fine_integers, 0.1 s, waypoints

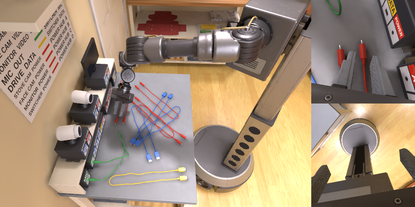R 293 -120 512, 0 0 -100, 0 -100 0, 110. L 504 523 43, -13 65 -75, 98 20 0, 24. Base. Camera -53 916 924, 39 -50 -78, -80 -60 -1
29307,-11984,51234,-31398,7,-10,11000,50389,52320,4264,-15907,-19527,-5991,2406,0,0,0

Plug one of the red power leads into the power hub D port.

29320,-11962,51258,-31400,6,-7,11000,49910,53960,2264,-15815,-19586,-5954,2406,12,2,-3
